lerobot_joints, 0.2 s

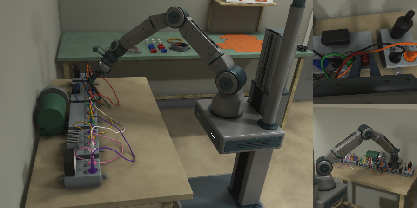R joints 48 47 16 84 34 21 -67, 673 -368 875, 64 -2 -77, -4 -100 0, 19. Torso joints 457. Base. Camera 715 1209 1580, -22 -85 -48, -97 22 5
{"j1.pos": 47.9, "j2.pos": 47.4, "j3.pos": 16.2, "j4.pos": 83.5, "j5.pos": 33.6, "j6.pos": 21.0, "j7.pos": -66.6, "grip.pos": 17, "t1.pos": 457.2, "forward.pos": 0.0, "left.pos": 0.0, "turn_left.pos": 0.0}

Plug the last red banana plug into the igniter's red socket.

{"j1.pos": 49.1, "j2.pos": 44.9, "j3.pos": 16.7, "j4.pos": 85.7, "j5.pos": 33.7, "j6.pos": 21.6, "j7.pos": -66.8, "grip.pos": 17, "t1.pos": 457.2, "forward.pos": 0.0, "left.pos": 0.0, "turn_left.pos": 0.0}
